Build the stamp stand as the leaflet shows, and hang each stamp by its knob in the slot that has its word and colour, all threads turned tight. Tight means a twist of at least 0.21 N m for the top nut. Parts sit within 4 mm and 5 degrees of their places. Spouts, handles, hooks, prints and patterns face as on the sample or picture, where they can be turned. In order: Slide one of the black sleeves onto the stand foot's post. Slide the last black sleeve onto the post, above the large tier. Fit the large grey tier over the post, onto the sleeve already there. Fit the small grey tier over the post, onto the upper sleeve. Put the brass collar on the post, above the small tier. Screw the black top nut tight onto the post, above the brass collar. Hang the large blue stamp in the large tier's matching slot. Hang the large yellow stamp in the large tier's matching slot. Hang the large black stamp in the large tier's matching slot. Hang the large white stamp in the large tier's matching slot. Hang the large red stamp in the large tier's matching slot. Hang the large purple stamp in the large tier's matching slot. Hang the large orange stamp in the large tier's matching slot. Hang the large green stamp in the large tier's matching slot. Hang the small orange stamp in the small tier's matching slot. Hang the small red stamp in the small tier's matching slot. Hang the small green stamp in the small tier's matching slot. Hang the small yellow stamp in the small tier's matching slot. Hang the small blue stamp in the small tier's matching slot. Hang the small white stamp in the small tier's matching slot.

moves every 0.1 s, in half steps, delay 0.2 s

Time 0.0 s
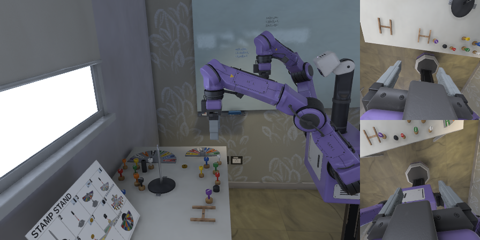C518 R591573559500600500518500598094e651562599 L527591484500600500519500598094e600572464

hold
R500498500 L500498500
R500490500e500490500 L500490500e500490500
R500480500e500478500 L500480500e500478500
R500466500e499466502 L500466500e500464500
R502456501e500456500 L500456500e500456500
R500444500e501450496 L502444501e496452502
R500436500e502444487 L500436500e494454505
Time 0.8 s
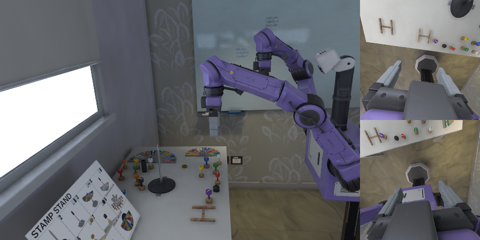C518 R591570559500600500518500598094e651559599 L527587484500600500519500598094e600569464

R501436498e502444487 L500436500e494454505
R501442498e502446494 L500444500e495452504
R500448500e501448498 L500448500e500450500
R500450500e500448500 L500448500e500450500
R500450500e500450503 L500450500e501448498
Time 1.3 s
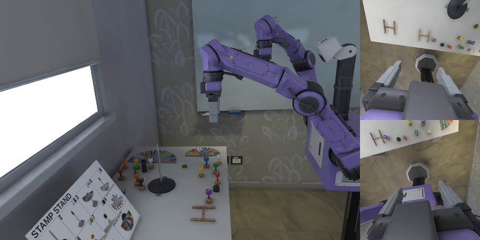C518 R591555559500600500518500598094e652545597 L527573484500600500519500598094e599556465

R500448500e499450502 L500448500e500448500
R500448500e500448500 L500448500e500448500
R500448500e502448501 L500448500e500448500
R502448501e500448500 L500448500e500448500
R502450501e500450503 L500450500e501448498
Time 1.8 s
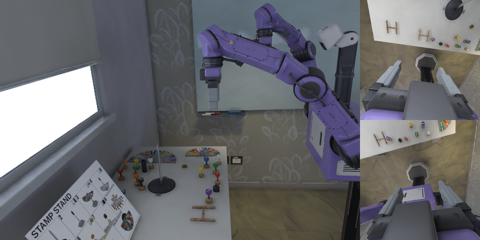C518 R591545559500600500518500598094e651536597 L527563484500600500519500598094e599547465

R500448500e500450500 L500448500e500448500
R500448500e500448500 L500448500e500448500
R500448500e500448500 L500448500e500448500
R500450500e500448500 L500448500e500448500
R500448500e500448500 L500448500e500448500
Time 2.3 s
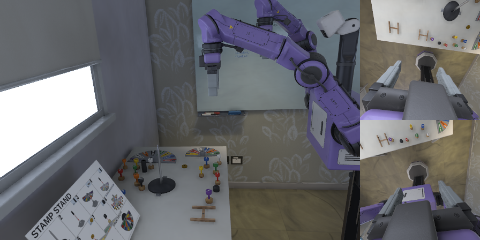C518 R591533559500600500518500598094e652522597 L527551484500600500519500598094e599534465

R500448500e500448500 L500448500e500446500
R500446500e500448500 L500448500e500446500
R500450500e500448503 L500450500e503446500
R500450500e500448503 L500448500e503446500
R500454500e498450509 L502452501e505444496
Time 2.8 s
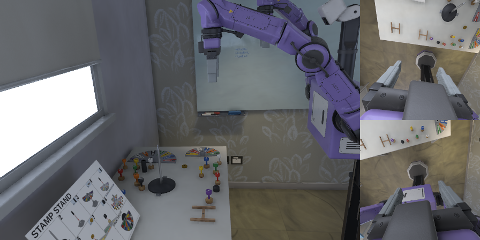C518 R591522559500600500518500598094e652513597 L527541484500600500519500598094e599525465

R500460500e496454515 L502460501e508444493
R502472501e498466513 L500474500e506458495
L500486500
hold
hold
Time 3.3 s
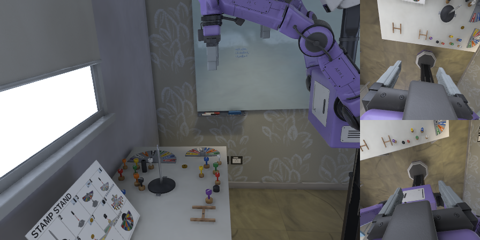C518 R591514559500600500518500598094e651502599 L527532484500600500519500598094e600512464

R498498499
hold
hold
hold
R500502500
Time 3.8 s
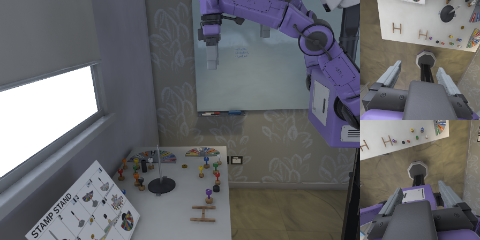C518 R591514559500600500518500598094e651502599 L527532484500600500519500598094e600512464

R499506502502496504500e494506518
R498510503504492511500e489512537
R497510508505488519500e485520554
R496504509503486525500e485524559
R496498509501488526500e489524552
R498496506500492520500e493516535
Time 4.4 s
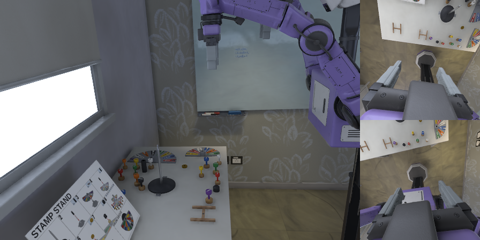C518 R591515559494600502515499599094e650503604 L527532484500600500519500598094e600512464

R499496502
hold
hold
hold
hold
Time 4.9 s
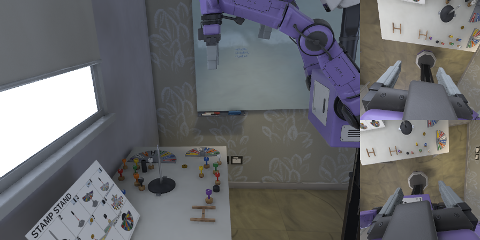C518 R590515560481598502509500600094e648507611 L527532484500600500519500598094e600512464

B501500500
B507500500
B518500501
B531500502
B543500503
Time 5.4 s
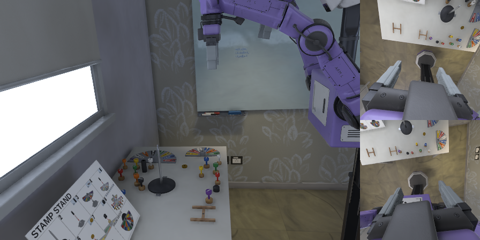C518 R590515561481598502509500600094e647507611 L526531484500600500519500598094e599512464

B552500504
B560500504
B566500505
B571500505
B573500505
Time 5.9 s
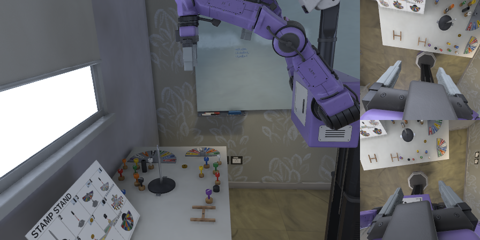C518 R564515564482598502508500600094e618507616 L502532487500600500518500598094e572512468

B572500505
B569500505
B564501505
B558500504
R508498499 B549500502
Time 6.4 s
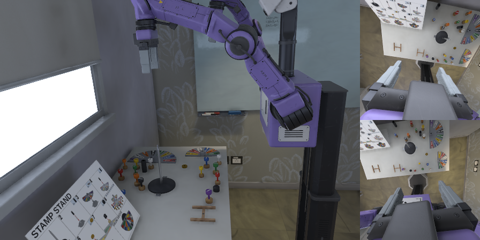C518 R528515569482598501507500600094e582507621 L467532491500600500516500599094e538512473

B539500501
B528500502
B516500501
hold
hold
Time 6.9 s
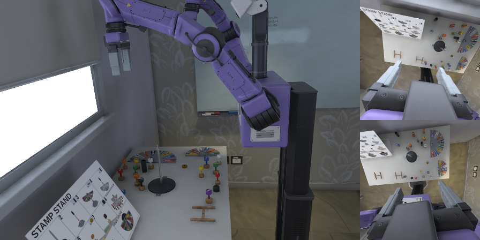C518 R508515572482598501506500600094e565507624 L447532493500600500515500599094e522512475

hold
hold
hold
hold
hold
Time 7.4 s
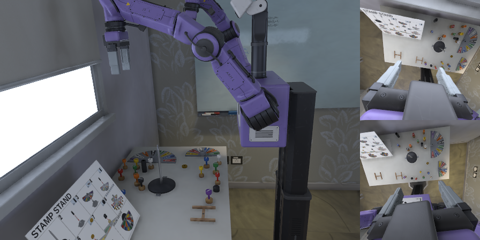C518 R508515571481598501506500600094e564507624 L448531493500600500515500599094e521512475

hold
hold
hold
hold
hold
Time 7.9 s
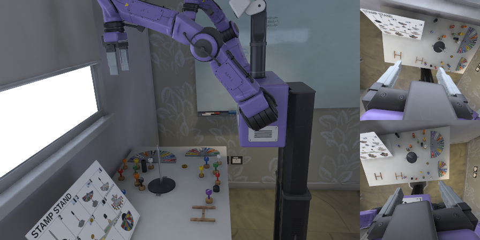C518 R508515572482598501506500600094e564507624 L447532493500600500515500599094e521512475

R492516504 L494518505
R488534506500502500500 L490538510
R475568513500506497500 L483576520
R463598519499512494500e462538547 L474606528500502500500
R451624525497524488500e455546549 L468634536
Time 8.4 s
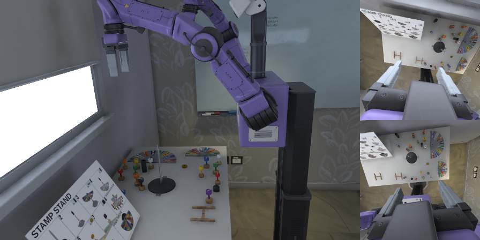C518 R506518572482598502506500600094e562508627 L446535494500600500515500599094e521512475

R447636527498534483460e453546542 L464646541498504499460
R447640527494544478460e456542532 L464650541500506497460
R451640525494550475473e457542527 L468650539500508497467
R452640524488558473500e456544525 L474652538501512496500
R453638522486562472500e456548525 L477652537499516494500
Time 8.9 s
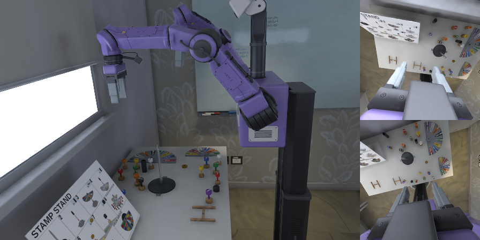C518 R496546578493600502528500596049e552518636 L439565502502600499518500598049e517515477

R450638523482566474500e458552526 L482654537498524493500
R449638521481566475500e461558528 L489652534497532490500
R447640520479566479500e465562529 L504640528495546486500
R447638520477564480500e469568531 L518620519492560481500
R445636519475564483500e475570533 L538582503486580479500
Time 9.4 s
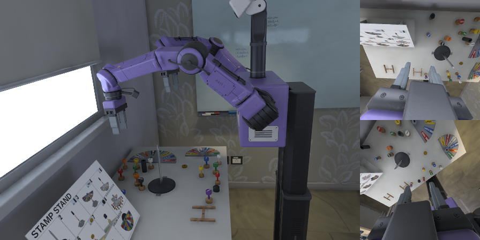C518 R486573582511599491566500575049e545527640 L435595509506600498531500595049e509523481

R445636519472564487500e480572533 L550546490480598477500
R444636518470564490500e487572533 L550518483476612479500
R443636519470564493500e489578532 L539510482473620482500
R440634520471564495500e491578528 L513528492473624489500
R434634520470564497500e493580525 L482556507476626495500
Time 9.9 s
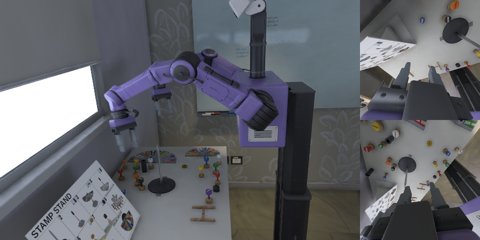C518 R473607586513592463595499531049e538545648 L443613509514596476586501552049e505529485

R431634521469564501500e496580522 L452588524478626499500
R429634521469566504500e498582519 L428610536480622503500
R430634522468566509500e501584516 L413624545481618508500
R429632524469566511500 L405626549483612512500
R431626525472564514500 L398624548480612523500
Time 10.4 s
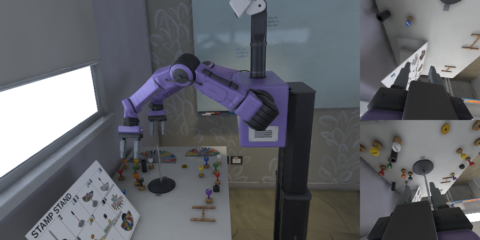C518 R459637591491581442599499483049e536563652 L436629512483590459592499461049e501538490

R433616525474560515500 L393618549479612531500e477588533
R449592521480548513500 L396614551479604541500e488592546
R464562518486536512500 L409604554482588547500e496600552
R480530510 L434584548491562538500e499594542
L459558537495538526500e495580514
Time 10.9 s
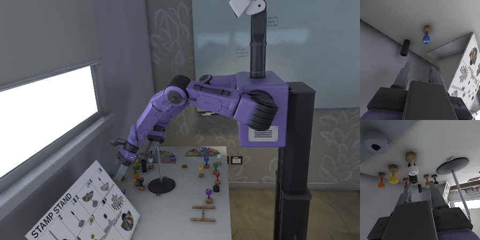C518 R446662596459567438583499444049e536582651 L414655523439576477535499406049e496559499

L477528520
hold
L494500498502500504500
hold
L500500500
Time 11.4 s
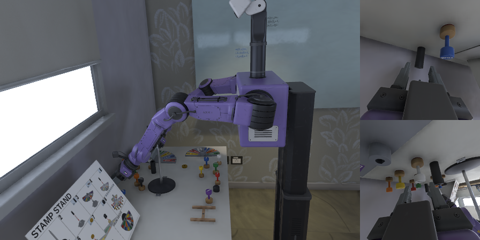C518 R444665597454565439579500439049e537584651 L406665529424565490512499401049e495569500

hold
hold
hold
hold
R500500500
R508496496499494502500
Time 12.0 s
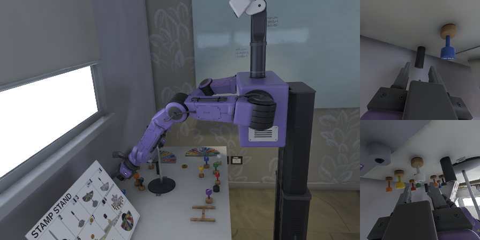C518 R444665597454564439579500439049e537584651 L406665529424564490513500401049e496569500

R522486487496484502500
R549482475496462502500e519510512
R579484462500436500500
R588500464503424500500
R571514473503434500500
R542522487500456500500
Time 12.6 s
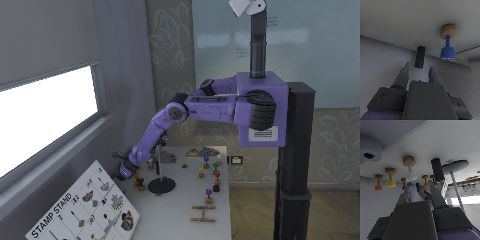C518 R454662592470564429592500461049e539585653 L406665529424564490513500401049e496569500

R519518495
R506508499500492500500
hold
hold
hold
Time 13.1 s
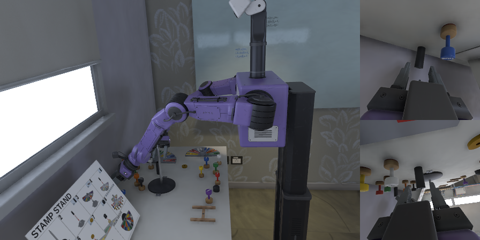C518 R461665589489564424599501486049e537587650 L406665529424564490513500401049e496569500

hold
hold
R498514483
R497528468500498500500
R495540454500498497500
R494538455
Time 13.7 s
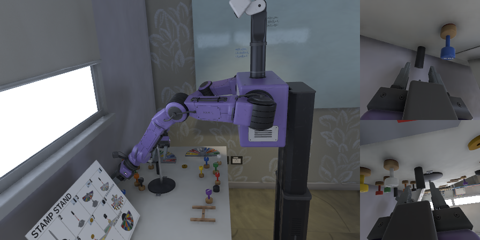C518 R461667587489564424599501486049e535588649 L406665529424564490513500401049e496569500

R494526468
R499514484500500500460
R500502497502500501460
R500500500500500500466
hold
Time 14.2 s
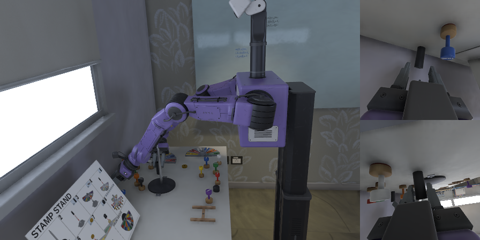C518 R460673581490564424599499487027e532591644 L406665529424564490513500401049e496569500

R500496500
R500482500
R501460498e508480516
R502424487500496503500e510464523
R506392472500492500500
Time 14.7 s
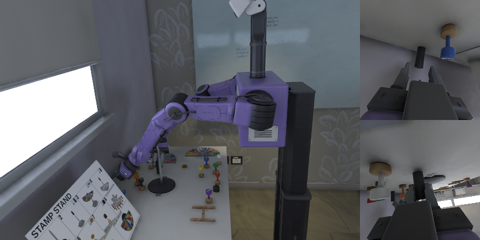C518 R460671581490564424599499487026e532591645 L406665529424564490513500401049e496569500

R508366456500484500500
R511358448500478500500
R514354448500474500500e490432500
R513350452500472500500e488438496
R514352448498474499500
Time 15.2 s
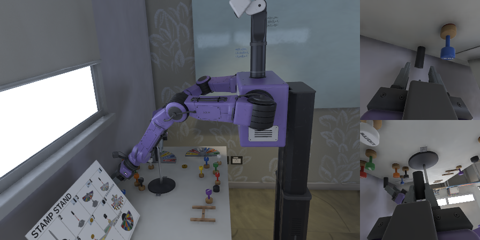C518 R461646574497564424600500496026e533579649 L406665529424564490513500401049e496569500

R513358437498478499500
R514382415498484499500
R513408404
R512448411e476478469
R510480434
